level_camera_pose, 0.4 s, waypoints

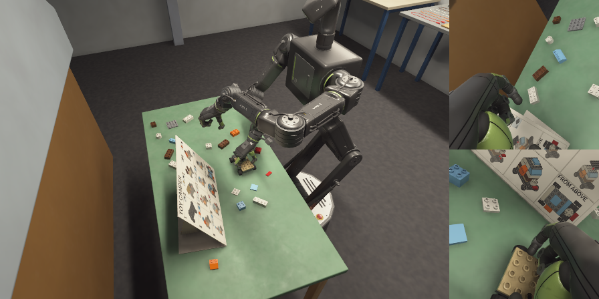R 58 996 905, 8 99 -12, -91 2 -42, 36, tips 15 11 112, 15 80 111, 6 45 63, -11 43 56, -22 41 51. L -96 764 939, 0 100 1, 94 0 -34, 40, tips 15 -9 115, 15 -85 117, 7 -44 74, -10 -40 66, -21 -39 60. Base. Camera 1773, -3 69 72, 100 5 0
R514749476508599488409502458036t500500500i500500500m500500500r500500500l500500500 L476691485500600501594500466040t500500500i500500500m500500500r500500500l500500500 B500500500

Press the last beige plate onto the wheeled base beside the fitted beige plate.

R515747477509599488409503458046t499492510i500506511m500499503r500500501 Lm500500499l499500499
